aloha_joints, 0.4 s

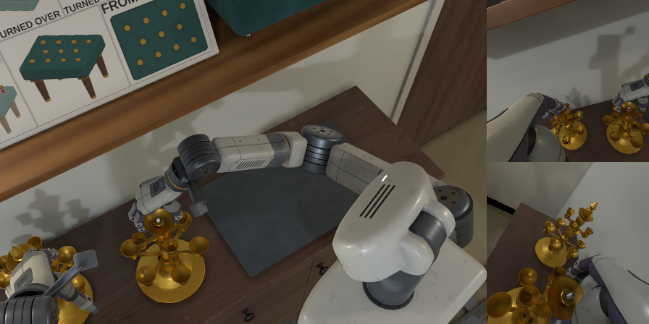R joints 67 6 -59 93 57 -82 15, 513 130 274, -2 0 -100, 50 86 -1, 52, tips 15 13 124, 23 81 125, 6 79 125, -10 43 56, -22 42 51. L joints 85 84 -34 113 105 -96 41, 400 361 521, 0 -34 -94, -100 0 0, 96, tips 15 12 123, 21 -106 124, 4 -106 125, -13 -107 122, -28 -104 102. Torso joints 750. Base. Camera -28 391 1351, 41 -39 -83, -68 -73 1
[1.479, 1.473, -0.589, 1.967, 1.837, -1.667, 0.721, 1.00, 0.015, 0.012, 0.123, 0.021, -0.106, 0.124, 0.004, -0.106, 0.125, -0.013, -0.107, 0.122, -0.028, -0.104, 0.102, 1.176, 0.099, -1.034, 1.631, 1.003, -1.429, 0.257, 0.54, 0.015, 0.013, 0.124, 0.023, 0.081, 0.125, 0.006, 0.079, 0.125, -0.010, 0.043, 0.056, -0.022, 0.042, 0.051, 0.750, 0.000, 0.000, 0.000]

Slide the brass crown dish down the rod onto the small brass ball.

[1.479, 1.473, -0.589, 1.967, 1.838, -1.667, 0.721, 1.00, 0.015, 0.012, 0.123, 0.021, -0.106, 0.124, 0.004, -0.106, 0.125, -0.013, -0.107, 0.122, -0.028, -0.104, 0.102, 1.176, 0.099, -1.033, 1.631, 1.004, -1.429, 0.257, 0.64, 0.015, 0.007, 0.124, 0.024, 0.087, 0.125, 0.006, 0.085, 0.125, -0.011, 0.043, 0.056, -0.021, 0.041, 0.052, 0.750, 0.000, 0.000, 0.000]
